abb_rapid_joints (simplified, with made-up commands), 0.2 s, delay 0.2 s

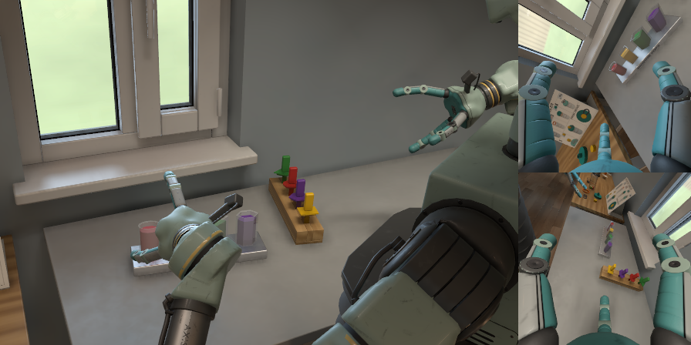R joints -9 49 65 132 -98 113 -140, 293 -350 345, 58 71 -40, 75 -66 -8, 142, tips 0 -82 147, 71 41 147, -71 41 147. L joints 26 47 -22 141 62 -74 109, 493 162 257, 77 -52 -37, -64 -64 -43, 142, tips 0 82 147, 71 -41 147, -71 -41 147. Torso joints 388. Base. Camera -60 692 759, 52 -72 -46, -79 -61 6
T_ROB_R: MoveAbsJ [-8.7,49.2,64.8,132.3,-97.8,112.9,-139.9], v10, fine, tool0;
T_ROB_R: g_MoveTo 142.1;
T_ROB_R: Set_thumb [0.0,-81.8,146.7];
T_ROB_R: Set_index [70.7,40.8,146.7];
T_ROB_R: Set_middle [-70.7,40.8,146.7];
T_ROB_L: MoveAbsJ [26.4,47.4,-22.4,140.5,61.7,-74.1,109.4], v10, fine, tool0;
T_ROB_L: g_MoveTo 142.1;
T_ROB_L: Set_thumb [0.0,82.0,146.6];
T_ROB_L: Set_index [71.1,-41.1,146.5];
T_ROB_L: Set_middle [-71.1,-41.0,146.5];
Set_torso [388.0];
Set_base [0.0,0.0,0.0];

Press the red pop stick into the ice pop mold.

T_ROB_R: MoveAbsJ [-8.7,49.2,64.7,132.1,-97.9,112.9,-140.0], v20, fine, tool0;
T_ROB_L: MoveAbsJ [26.7,47.2,-22.6,140.5,61.7,-74.4,109.6], v20, fine, tool0;
Set_base [0.1,-0.5,0.0];
